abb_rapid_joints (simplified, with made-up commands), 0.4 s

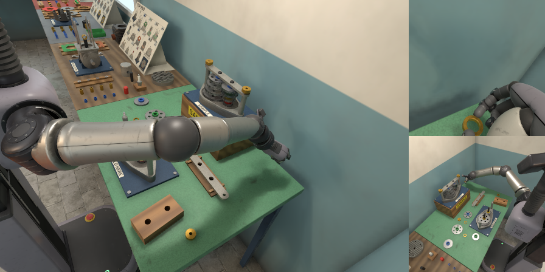R joints 111 39 42 67 75 41 -68, 690 -314 78, 38 24 -89, 51 -86 -2, 11, tips 14 22 90, 15 54 92, 5 37 57, -9 35 50. Torso joints 662. Base. Camera 137 -607 636, 46 59 -67, 83 -54 10
MoveAbsJ [110.7,39.3,41.7,67.2,74.6,40.8,-67.6], v10, fine, tool0;
g_MoveTo 11.0;
Set_thumb [14.3,21.9,90.5];
Set_index [15.0,54.3,92.0];
Set_middle [5.4,36.6,57.0];
Set_ring [-8.8,35.2,50.3];
Set_torso [661.9];
Set_base [0.0,0.0,0.0];

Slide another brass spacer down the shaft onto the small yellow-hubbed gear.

MoveAbsJ [109.6,41.7,42.0,63.4,77.7,38.4,-74.3], v100, fine, tool0;
g_MoveTo 7.6;
Set_thumb [14.1,23.7,89.3];
Set_index [15.5,50.6,90.6];
Set_middle [5.3,36.6,56.9];
Set_base [-0.2,0.1,0.0];
